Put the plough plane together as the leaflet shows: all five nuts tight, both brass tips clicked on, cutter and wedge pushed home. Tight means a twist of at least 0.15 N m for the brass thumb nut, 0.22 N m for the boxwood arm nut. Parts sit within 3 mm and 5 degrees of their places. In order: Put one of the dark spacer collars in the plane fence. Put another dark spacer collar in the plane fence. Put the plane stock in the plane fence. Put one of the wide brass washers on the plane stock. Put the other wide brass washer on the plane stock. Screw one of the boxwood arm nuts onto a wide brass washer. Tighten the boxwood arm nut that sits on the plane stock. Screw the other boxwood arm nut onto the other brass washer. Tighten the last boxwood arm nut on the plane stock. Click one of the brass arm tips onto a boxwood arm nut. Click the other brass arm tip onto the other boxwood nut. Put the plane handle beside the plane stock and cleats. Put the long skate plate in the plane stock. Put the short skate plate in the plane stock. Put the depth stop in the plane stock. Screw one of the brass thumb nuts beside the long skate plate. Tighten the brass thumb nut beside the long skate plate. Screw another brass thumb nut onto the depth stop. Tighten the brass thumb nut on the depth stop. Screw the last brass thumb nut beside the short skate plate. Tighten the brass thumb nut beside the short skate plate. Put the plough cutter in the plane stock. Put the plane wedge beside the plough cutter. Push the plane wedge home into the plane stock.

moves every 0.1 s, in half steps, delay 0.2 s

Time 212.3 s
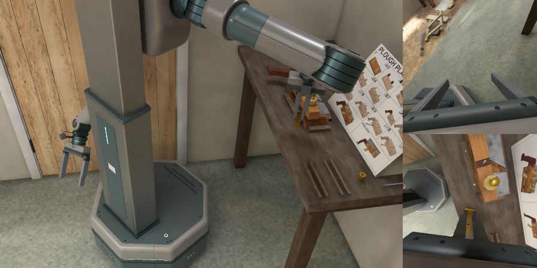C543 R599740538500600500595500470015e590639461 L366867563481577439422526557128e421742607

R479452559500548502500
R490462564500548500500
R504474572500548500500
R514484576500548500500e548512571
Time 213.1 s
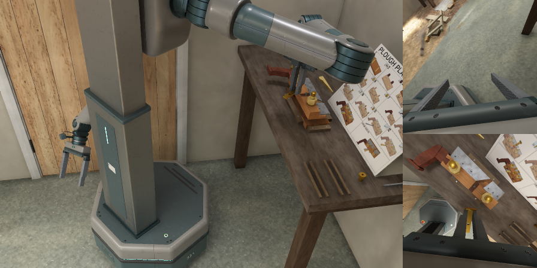C543 R598729559500600500565500424015e601642475 L366867563481577439422526556128e421742607

R565514542500548498500
R571516534500548498500
R575518530500546498500
R573518526500544498500
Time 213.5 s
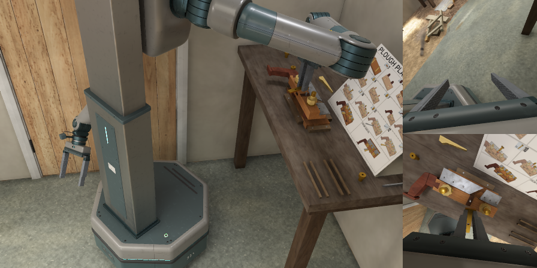C543 R608731568499600500541500409015e606645484 L366867563481577439422526557128e421742607

R557518521502534498500
R538516513502524498500
R518510508
hold
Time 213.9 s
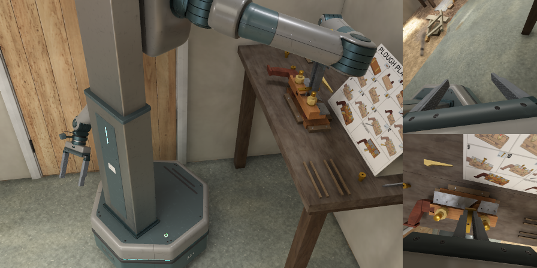C543 R619735572500600500519500402015e609647490 L366867563481577439422526556128e421742607

R500498502500502500500
R498498500
hold
hold
